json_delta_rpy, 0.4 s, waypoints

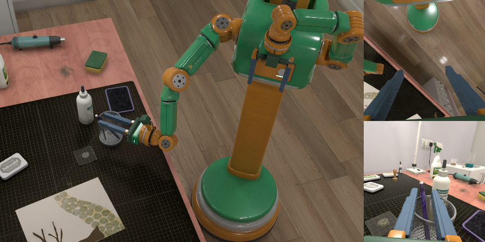R 341 -486 115, -10 -99 -2, -99 10 0, 25. L 280 -7 393, 0 0 -100, 0 100 0, 80. Camera 1323 -13 1371, -64 -14 -76, -28 96 6

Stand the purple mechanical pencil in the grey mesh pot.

{"right": {"position": {"x": 0.8, "y": 17.2, "z": 19.4}}, "left": {"position": {"x": -0.7, "y": 0.7, "z": 0.4}, "rotation": {"roll": -0.1, "pitch": -0.1, "yaw": 0.0}}}
